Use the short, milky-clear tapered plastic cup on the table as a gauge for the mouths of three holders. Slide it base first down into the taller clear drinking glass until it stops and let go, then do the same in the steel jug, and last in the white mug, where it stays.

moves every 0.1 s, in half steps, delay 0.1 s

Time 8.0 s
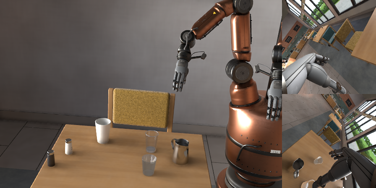C523 R554645623500600500469499405081t513490603i518589604m503590605r489590602e618559673 L623635541500600500532500595081t513510603i518411604m503411605r489410602e669569630

hold
R498500499
R493502495
R483506489497500501500
R471510481495500502500
R461516473494500504500
R453522465492500503500
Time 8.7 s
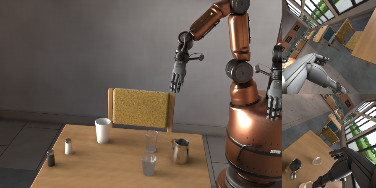C523 R549647620499600497469497405081t513490603i518589604m503590605r489590602e610560672 L623635541500600500532500595081t513510603i518411604m503411605r489410602e669570630

R446530461492500503500
R440540456494500504500
R440550450494502504500
R439560445494504504500
R442570444495504502500
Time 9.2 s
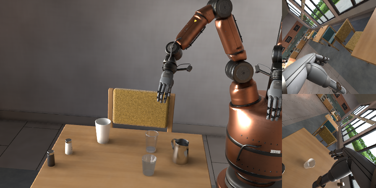C523 R534658607496599491468490406081t513490603i518589604m503590605r489590602e587569668 L623635541500600500532500595081t513510603i518411604m503411605r489410602e669570630

R448578444497504501500
R456586447500506500500
R466590449503506499500
R475592452505506498500
R484592458505506498500e446570462
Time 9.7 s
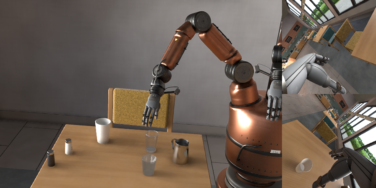C523 R521682592496600491464491407081t513490603i518589604m503590605r489590602e565588659 L623635541500600500532500595081t513510603i518411604m503411605r489410602e669570630

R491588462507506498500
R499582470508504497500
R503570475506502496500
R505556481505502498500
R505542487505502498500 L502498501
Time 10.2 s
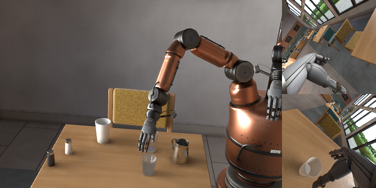C523 R520703584499600497460497408081t513490603i518589604m503590605r489590602e557602651 L623635541500600500532500595081t513510603i518411604m503411605r489410602e669569630

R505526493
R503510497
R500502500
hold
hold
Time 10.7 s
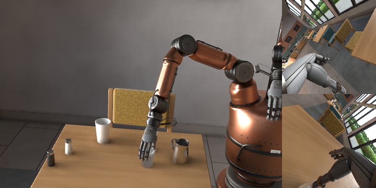C523 R521709582500600500460500409081t513490603i518589604m503590605r489590602e555607650 L623635541500600500532500595081t513510603i518411604m503411605r489410602e669569630

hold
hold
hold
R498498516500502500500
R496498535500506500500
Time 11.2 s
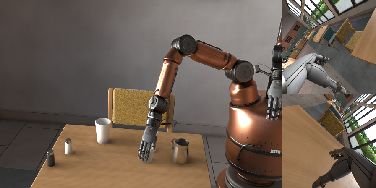C523 R521709582500600500460500409081t513490603i518589604m503590605r489590602e554607652 L623635541500600500532500595081t513510603i518411604m503411605r489410602e669569630

R493496553500510500500
R492494561500514500500
R493494553500512500500
R496496539500506500500
R497498520500502500500
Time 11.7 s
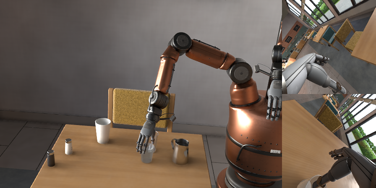C523 R519709595500600500451500413081t513490603i518589604m503590605r489590602e552610668 L623635541500600500532500595081t513510603i518411604m503411605r489410602e669569630

R500500506
hold
hold
R500496513500510500500
R499492525500522500500
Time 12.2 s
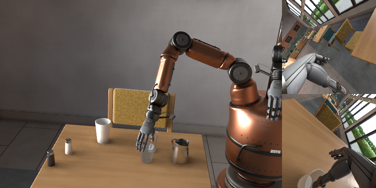C523 R519709597500600500451500413081t513490603i518589604m503590605r489590602e552610670 L623635541500600500532500595081t513510603i518411604m503411605r489410602e669569630

R497490531500528500500
R498490529500528500500
R498490527500526500500
R498490527499524502500
R500492517499514502500
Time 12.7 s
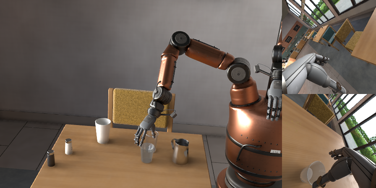C523 R518706605500600500431500427081t513490603i518589604m503590605r489590602e553612681 L623635541500600500532500595081t513510603i518411604m503411605r489410602e669569630

R502496507500504500500
hold
hold
R500520500
R500542500
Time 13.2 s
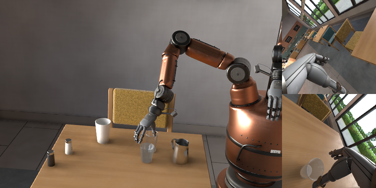C523 R518706607500600500427500432081t513490603i518589604m503590605r489590602e553614684 L623635541500600500532500595081t513510603i518411604m503411605r489410602e669569630

R502554501
R502556501
R502546501
R500534500
R500518500
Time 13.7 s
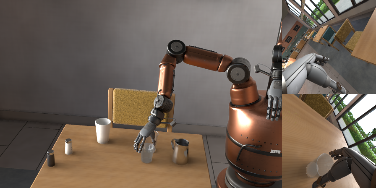C523 R518720607500600500427500432081t513490603i518589604m503590605r489590602e550627685 L623635541500600500532500595081t513510603i518411604m503411605r489410602e669569630

hold
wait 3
Rt500505501i500495501m500495500r500495500
hold
Ri500494501m500495500r500495500
Rt500506500i500495500m500495500r500495500
